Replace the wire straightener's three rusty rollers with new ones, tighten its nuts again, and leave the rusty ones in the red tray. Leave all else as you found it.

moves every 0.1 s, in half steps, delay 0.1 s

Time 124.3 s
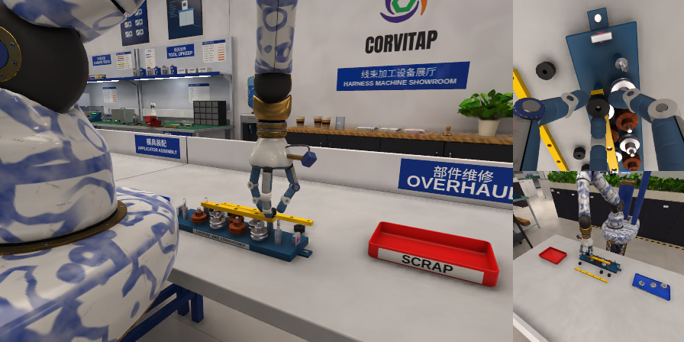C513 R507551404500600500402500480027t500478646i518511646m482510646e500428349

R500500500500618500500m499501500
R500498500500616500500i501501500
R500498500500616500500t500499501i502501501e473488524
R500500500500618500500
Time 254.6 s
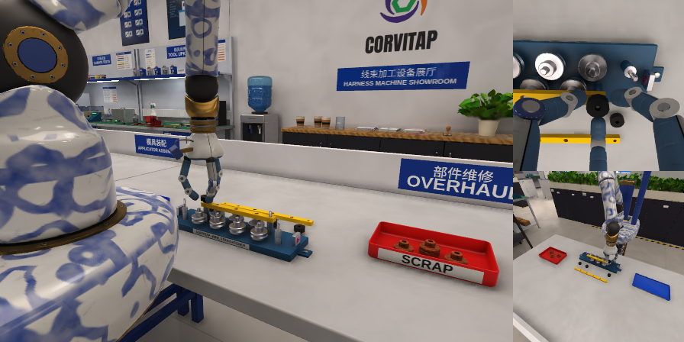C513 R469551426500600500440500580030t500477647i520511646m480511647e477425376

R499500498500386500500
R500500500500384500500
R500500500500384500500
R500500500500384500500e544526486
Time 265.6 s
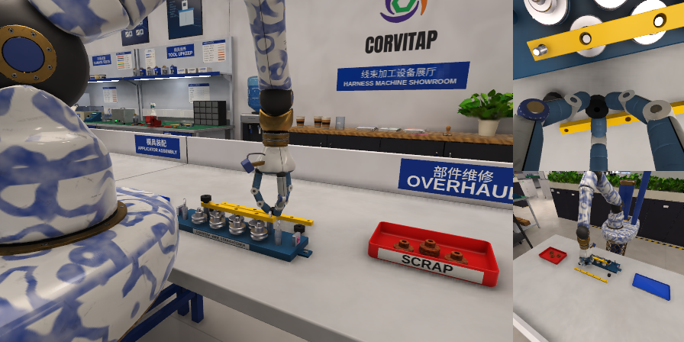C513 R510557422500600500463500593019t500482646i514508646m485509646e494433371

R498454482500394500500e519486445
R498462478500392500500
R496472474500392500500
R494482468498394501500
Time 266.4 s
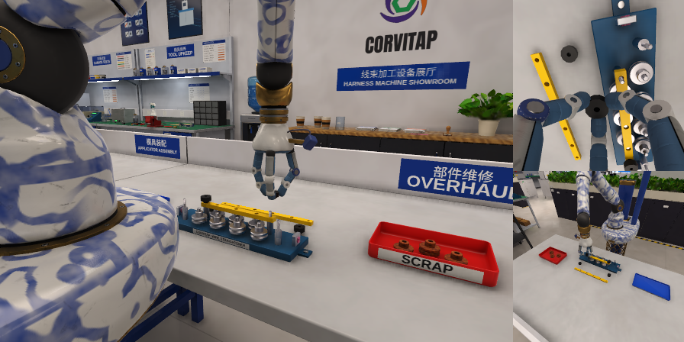C513 R508545411500600501409501459019t500482646i514508646m485509646e501429349

R494506468498392501500m517488490e529520456
R496508479501394502500
R498510485501400502500
R498506494500438500500
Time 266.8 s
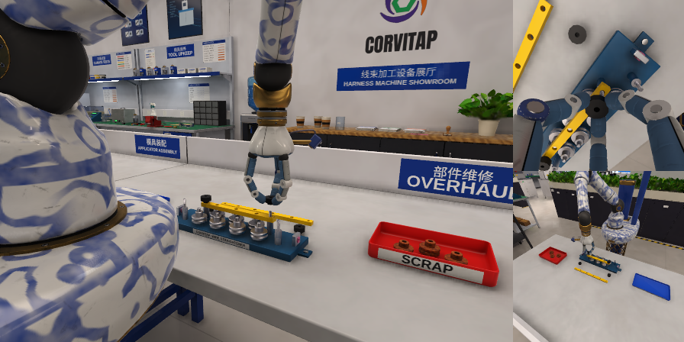C513 R507546404500600501467500406019t500482646i514508646m485508646e506433340

R499502498500478500500
R500500500500496500500
R500500500
hold
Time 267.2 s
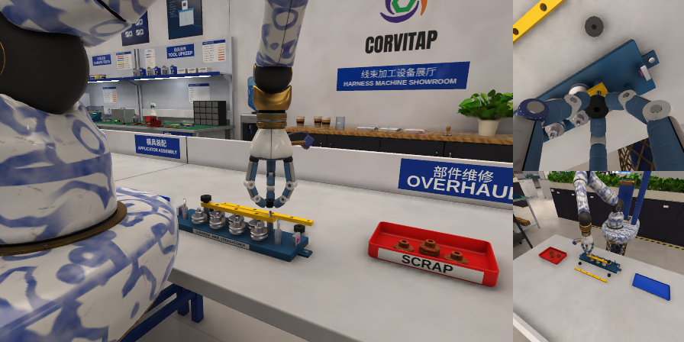C513 R507547403500600501495501400019t500482646i514508646m485508646e508435338

R499506498
R501510497
R502512499
R500512500
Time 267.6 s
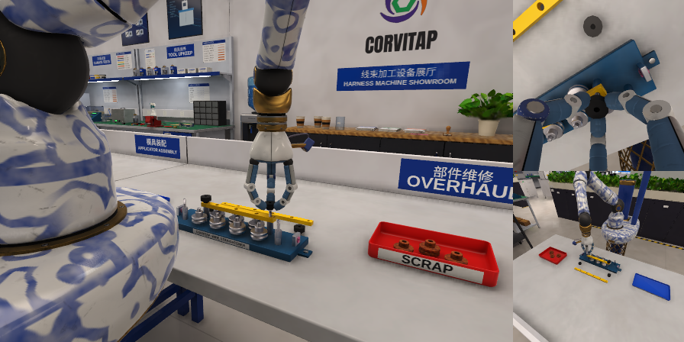C513 R507548403500600501495501400019t500482646i514508646m485508646e508435338

R500514500i483489489
R500516500
R500510500
hold
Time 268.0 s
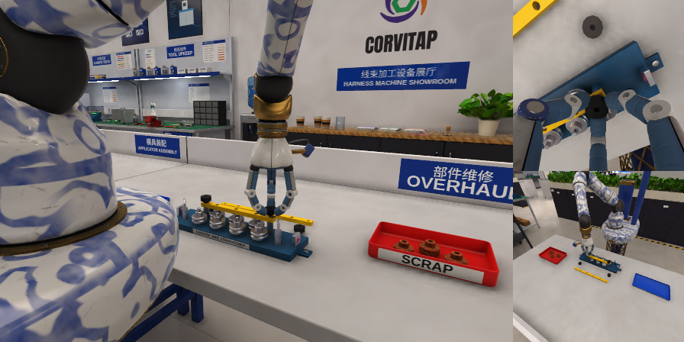C513 R507551403500600501495501400019t500482646i514508645m485508646e510437340

R499504498
hold
R499504498500508500500
R499504498500548500500
R500502500498592501500
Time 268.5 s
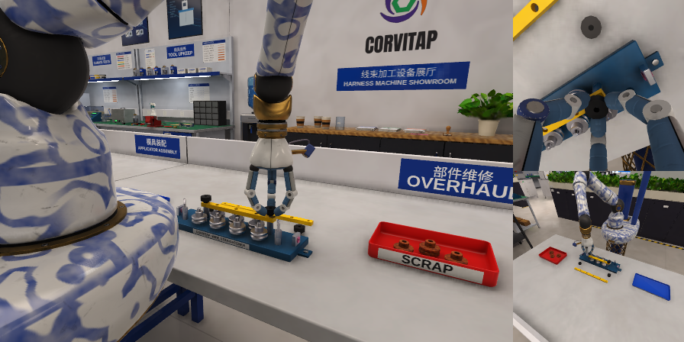C513 R507551403500600501488501401018t500481646i514508645m485508646e509437340

R500502500498612501500
R500502500500618500500
R500502500500618500500i484489490m516487489e475478528
R502502499498618501500
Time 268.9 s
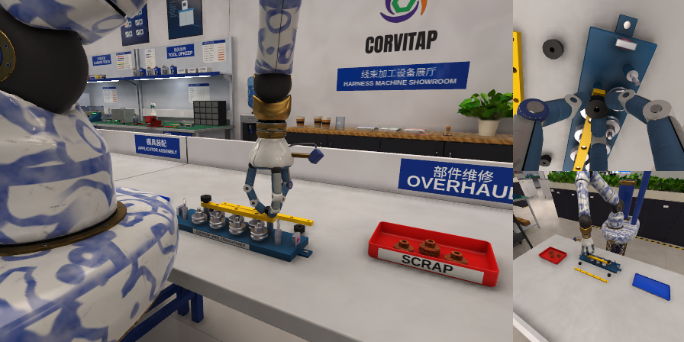C513 R507551403500600501419501441018t500482646i514508645m485509646e504431345

R502502499498618501500
R502502499500618500500
R502502499500618500500
R503502498498618501500
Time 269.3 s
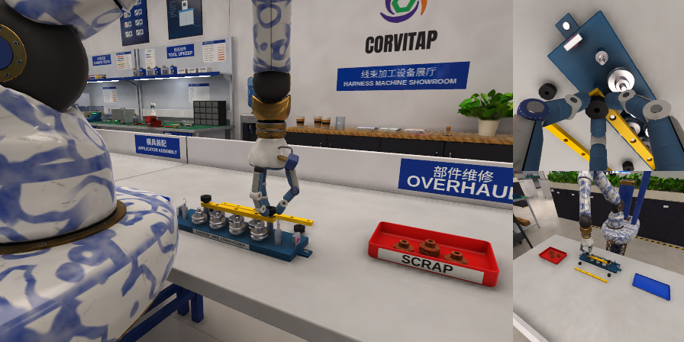C513 R506551403500600501403500524019t500482645i514508645m485509646e498426351

R503502498498618501500
R503502498500618500500
R503502498500618500500
R502502496498616501500
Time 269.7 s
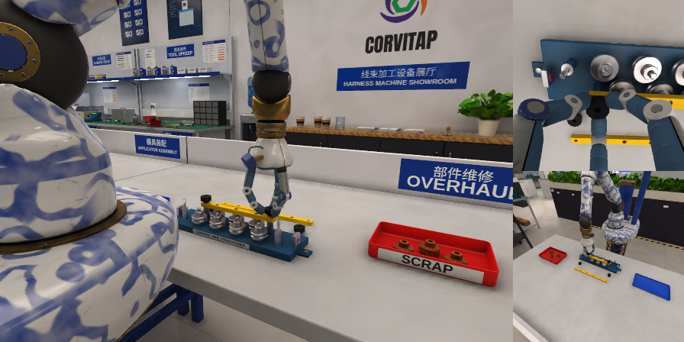C513 R506551404500600501456499590019t500482645i515508646m485509646e491423357

R502502496498618501500
R502502496500618500500i482488489m516485489
R502502496500620500500e476496522
R502500496498618501500
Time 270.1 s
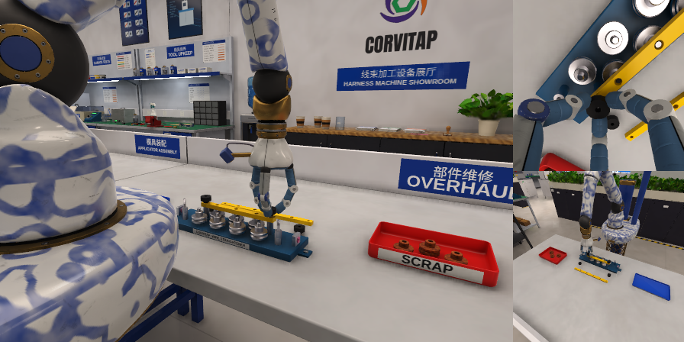C513 R507552404500600501540499592019t500482645i515508646m486510645e485422363

R501500494498618501500
R500502496500618500500m514485490
R500502496500620500500
R500502496500618500500
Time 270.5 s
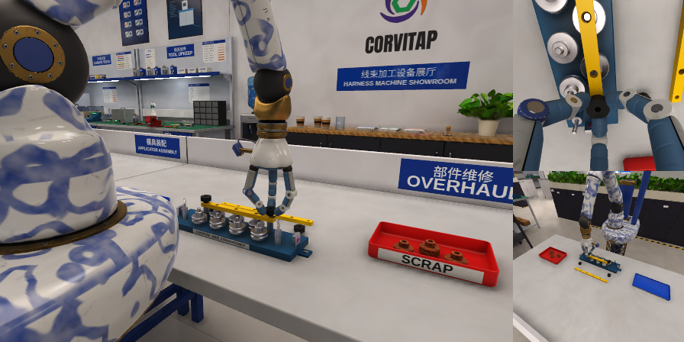C513 R507552404499600501596500528019t500482645i515508646m486509645e480421368

R500502496498616501500
R498500497498618501500
R499502498500618500500i481490490m513485491
R499502498500618500500e476504522
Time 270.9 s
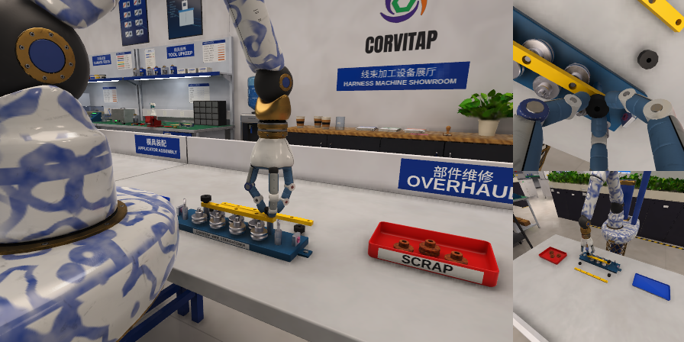C513 R507552404499600501583501444019t500481646i515507646m486509645e474421373

R499500498500618500500
R499502498498618501500
R497502499498618501500
R497502499500616500500
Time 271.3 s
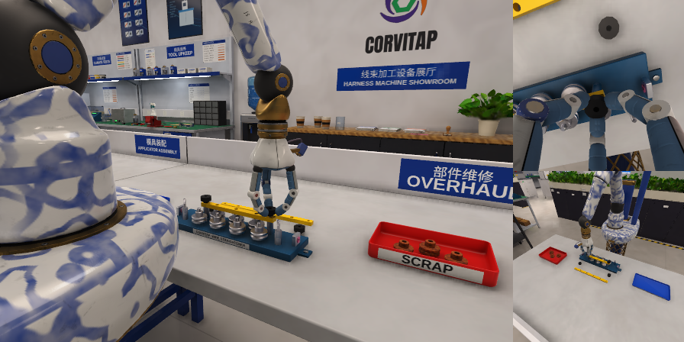C513 R507552403499600501510501400019t500481646i514508646m485507646e468422378

R500502500500616500500
R500502500500608500500
R501502502499568498500t500516492i484489490m516487489
R501500502500526500500
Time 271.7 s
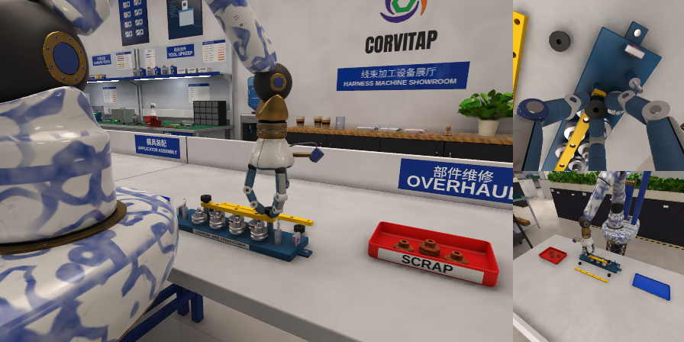C513 R506552403499600501436500423019t500481646i513508646m484507646e462424384

hold
R501502502
Rt500513494i489491493m513490492
R499498503499496498500t500504498i496497498m505497498
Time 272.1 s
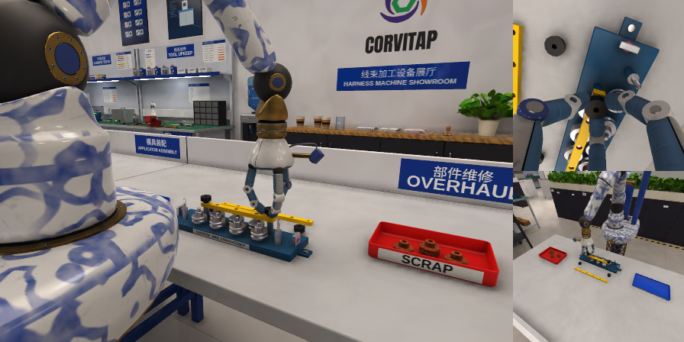C513 R506552403499600501432500427019t500481646i513508646m484507646e461425384

R499496503500494500500t500499500i501500500m499500500
R499496503500492500500t500498500i501500500m499500500
R499496503500482500500t500498500i501500500m498500500
R499498503500444500500t500498500i501500500m498501500e518492484
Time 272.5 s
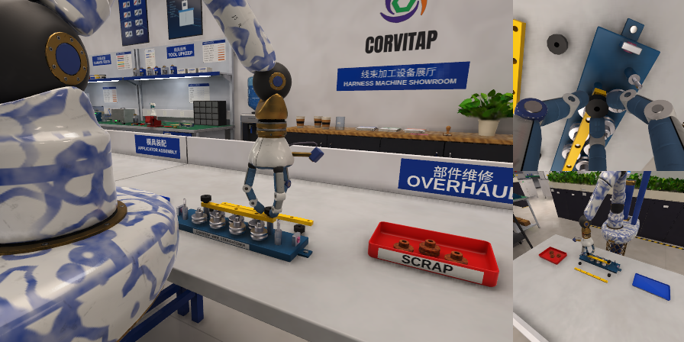C513 R506551404499600501436500423023t500479646i516510646m482508646e461424384

R500500500500404500500i500500499
R502500499500384500500m499501500
R500500500500382500500t500501500i500500499
R500498500500382500500
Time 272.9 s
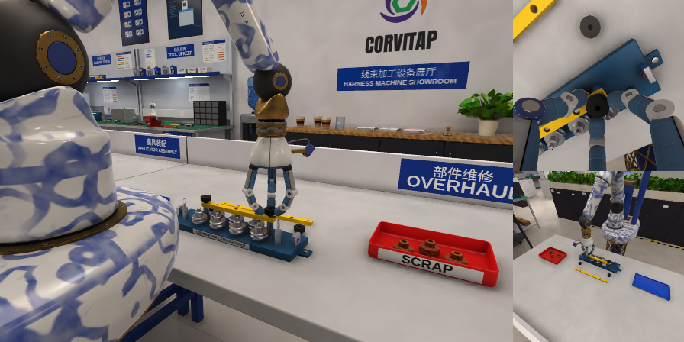C513 R506551404499600500502500400026t500478646i517510646m481509646e465423380

R500500500500382500500
R500500500500380500500
R500498500500382500500i502501500m499501500
R500498500500382500500
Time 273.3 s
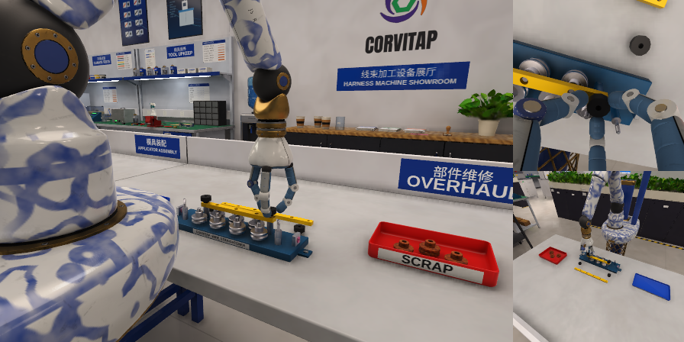C513 R506551404500600500579500438026t500479646i517511646m481509646e471421375

R500500500500382500500
R500500500500382500500t500499500
R500500500500382500500t500498501i501500501m500501500
R500500500500382500500i501500501
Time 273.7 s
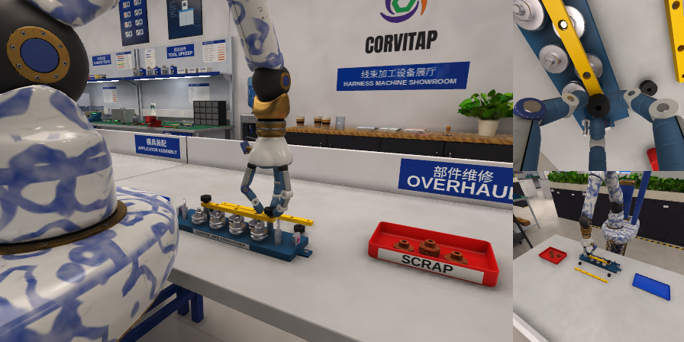C513 R506551404500600500597500523028t500478646i519511646m480510646e477421370

R500500500498382501500m500502500e534504471
R499500498498384501500i501500500
R502500499500384500500
R500500500501382502500
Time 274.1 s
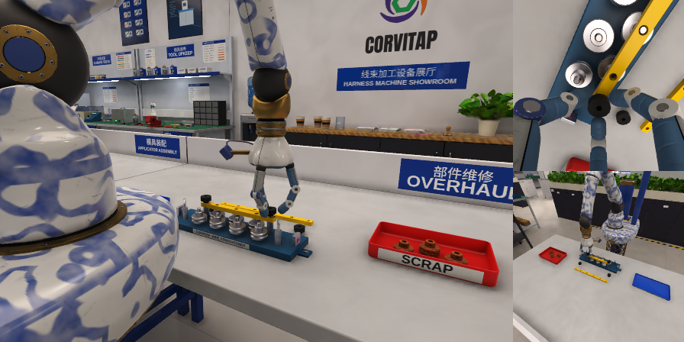C513 R507551404500600500543500590030t500477647i520511646m480512646e483421364

R500500500500382500500
R500500500500382500500
R498500501500382500500
R500500500500384500500
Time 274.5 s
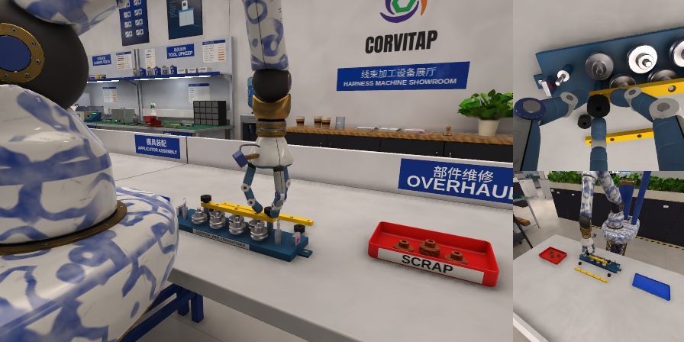C513 R507551404500600500457500590030t500477647i520511646m480512646e489423358

R499500498500384500500
R500500500500384500500
R500500500500380500500
R500500500500380500500
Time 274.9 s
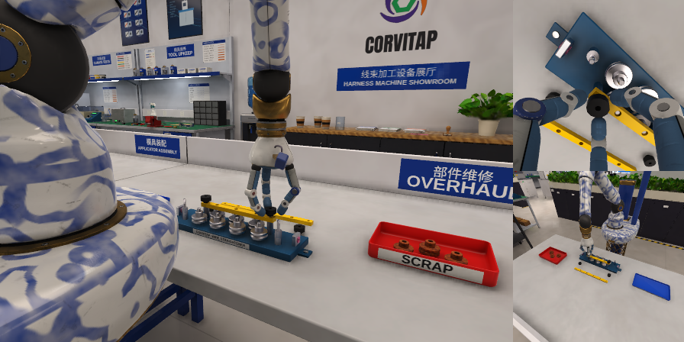C513 R507551404500600500403500524030t500477647i520511646m480512646e495425353

R500500500500380500500
R500500500500384500500
R499500498500384500500e533526467
R499500498500382500500
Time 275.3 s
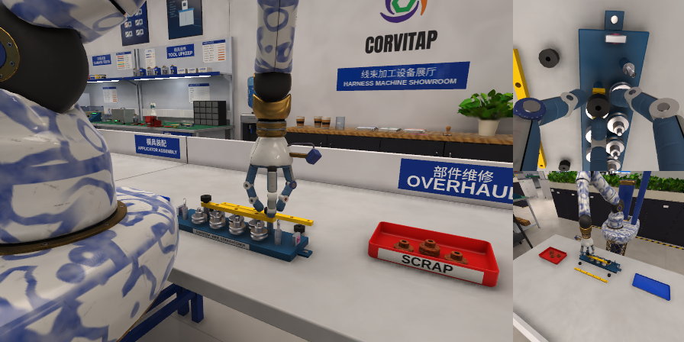C513 R507551404500600500421500439030t500477647i520511646m480512646e502430347

R502500499500390500500
R501500502500430500500
R500500500
hold
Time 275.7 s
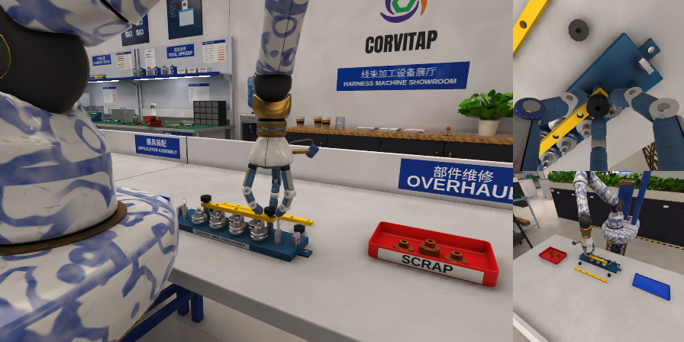C513 R507551404500600500473500404030t500477647i520511646m480512646e508435342

hold
R500500500500498500500t500503500i498499500m502498500
R500500500500496500500t500506500i496498500m504497500
hold
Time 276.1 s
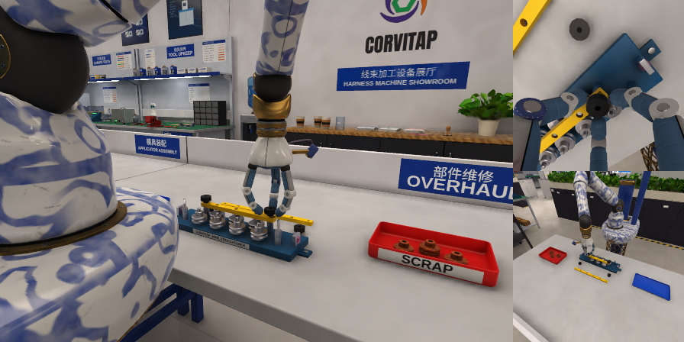C513 R507551403500600500474500403028t500478647i520511646m481511646e508435341

R500500500500504500500t500506500i496498500m504498500
R500500500500506500500t500500499i496498500m501500500
R500500500500514500500i496498500
R499500498500554500500t500508496i493496496m508495496
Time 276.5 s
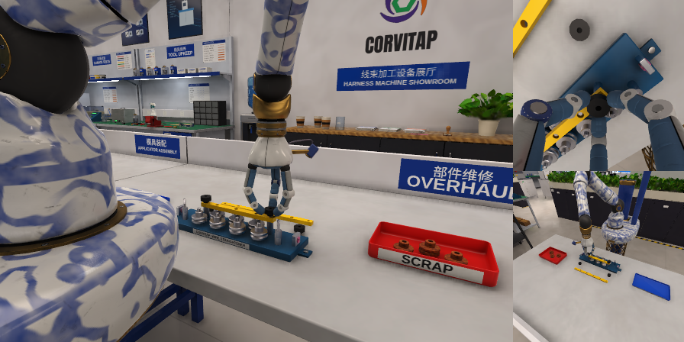C513 R507551404500600500471500404023t500481647i516509647m483510647e508435342

R500500500500596500500t500515494i487493492m515491492
R500500500500616500500t500516493i486493491m516490491
R499498498500618500500t500516493i484491490m516489490
R499498498500618500500t500517492i482490489m518488489
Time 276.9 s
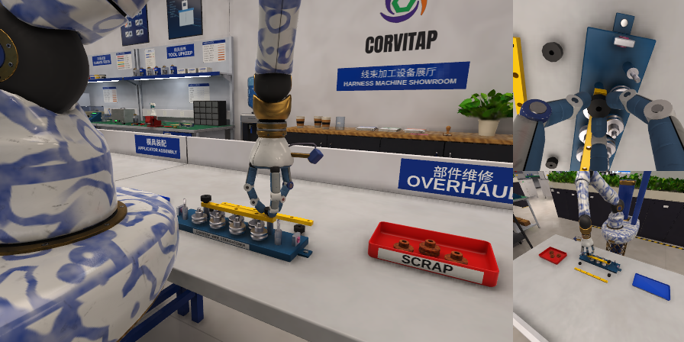C513 R507551404500600500416500446019t500483646i515509646m485509646e503431346

R499498498500618500500i481489489m519488489e473480524
R499498498500618500500
R499498498500620500500
R499498498500620500500
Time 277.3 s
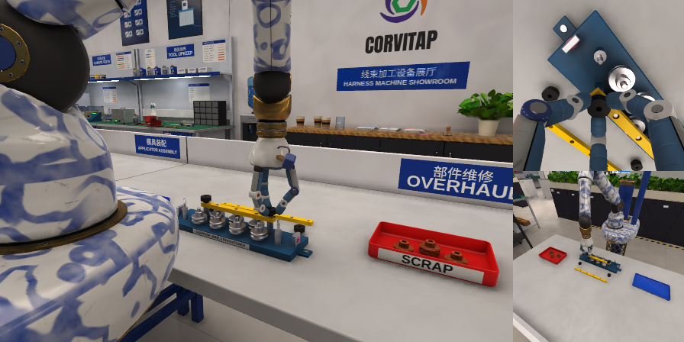C513 R507551404500600501405500532019t500483646i515509646m485509646e497426352

R500498500498620501500
R500498500498618501500
R498498501500618500500
R497498499500618500500
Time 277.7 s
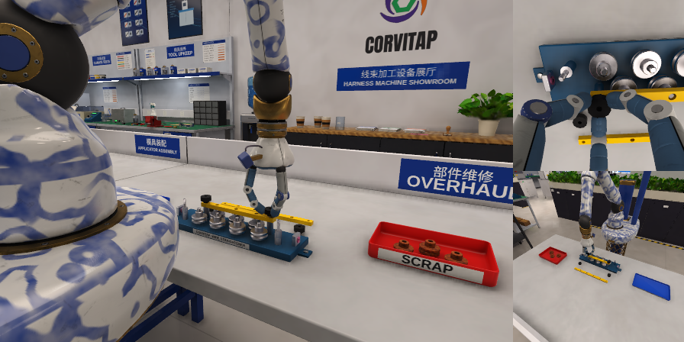C513 R507551404500600500466500594019t500483646i515509646m485509646e490423358

R500498500500620500500
R500498500500620500500
R500498500500618500500
R500498500500618500500
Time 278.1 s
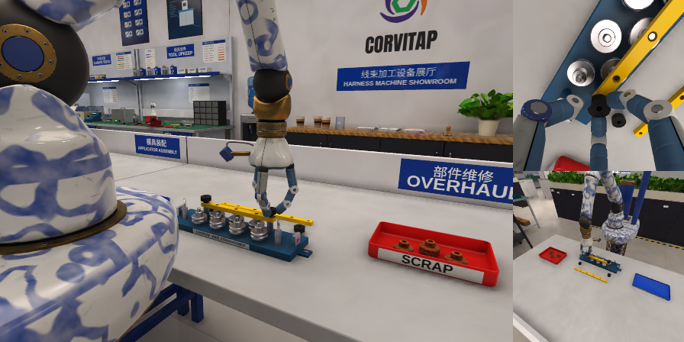C513 R507551404500600500552500585019t500483646i515509646m485509646e484421364

R500498500500620500500
R500498500500618500500
R500498500500618500500e477498517
R500498500500620500500i480488487
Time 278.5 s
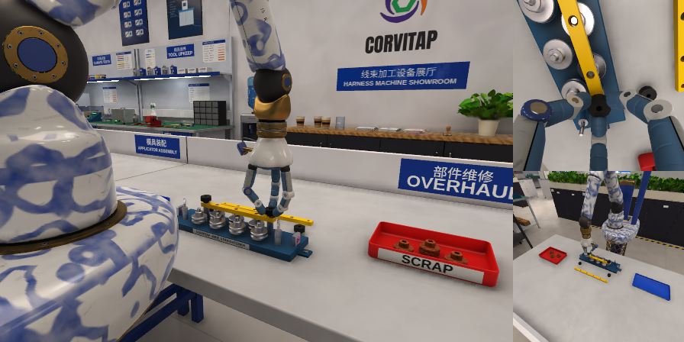C513 R506551404499600500599501512019t500483646i515509646m485509646e478421369

R500498500500620500500
R500498500500618500500
R500498500500618500500
R500498500499618498500
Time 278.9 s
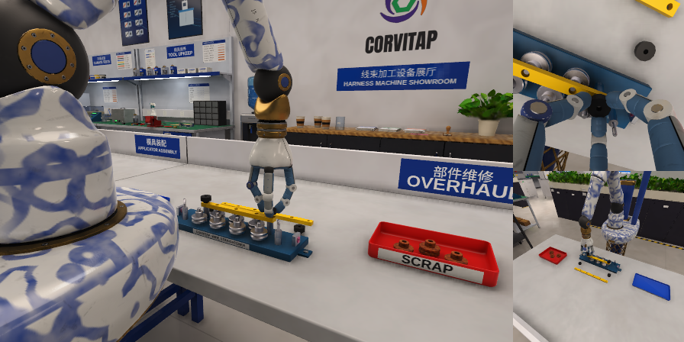C513 R506552404499600501572502430019t500483647i516508646m485509646e473421374

R500498500499620498500
R502498499500620500500
R502498499500620500500
R500498500500618500500
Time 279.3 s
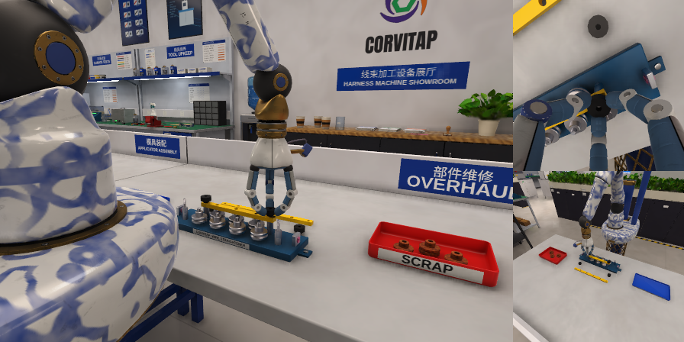C513 R506552404499600501489501401019t500483647i515508646m485509646e466423380

R499498498500610500500e475508521
R499498498500570500500
hold
Rt500514493i483490490m515489490
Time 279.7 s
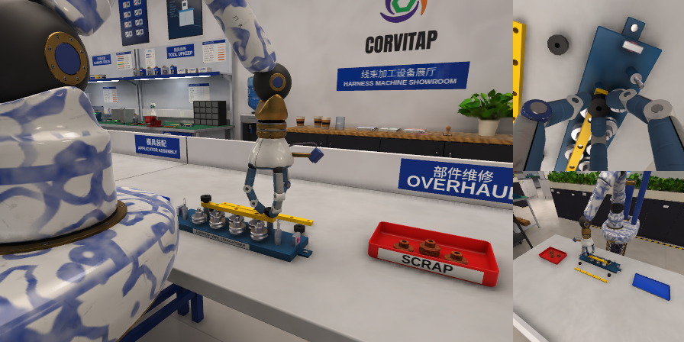C513 R506552404499600501432500427019t500483647i515508646m485509646e461424384

R499498498498500501500t500512495i486492492m512491493
Rt500514494i484491491m515490491
Rt500513494i485491491m514491492
Rt500510496i489494495m510494495
R500498500500496500500t500503499i496498499m503498499
